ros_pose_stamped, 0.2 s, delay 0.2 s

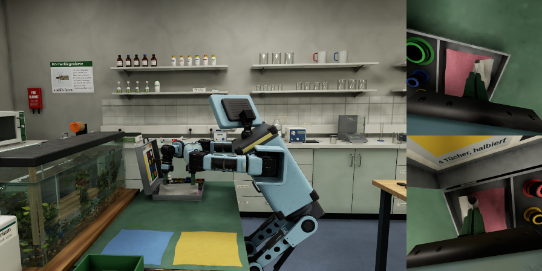R 646 -75 85, 9 12 -99, -1 -99 -12, 2. L 467 -74 85, 2 6 -100, 0 100 6, 2. Base. Camera 306 1522 579, 6 -99 -12, -100 -6 -1
right_pose: {position: {x: 0.6458, y: -0.0750, z: 0.0853}, orientation: {x: -0.997, y: 0.007, z: -0.045, w: 0.060}}
right_gripper: {position: 0.0018}
left_pose: {position: {x: 0.4671, y: -0.0737, z: 0.0855}, orientation: {x: 0.001, y: 1.000, z: 0.028, w: 0.009}}
left_gripper: {position: 0.0021}
base: {forward: 0.0000, left: 0.0000, turn_left: 0.000}

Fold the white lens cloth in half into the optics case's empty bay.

right_pose: {position: {x: 0.6469, y: -0.1012, z: 0.0625}, orientation: {x: -0.995, y: 0.007, z: -0.044, w: 0.084}}
right_gripper: {position: 0.0000}
left_pose: {position: {x: 0.4662, y: -0.0999, z: 0.0635}, orientation: {x: 0.001, y: 0.999, z: 0.039, w: 0.010}}
left_gripper: {position: 0.0053}
base: {forward: -0.0001, left: 0.0003, turn_left: 0.000}
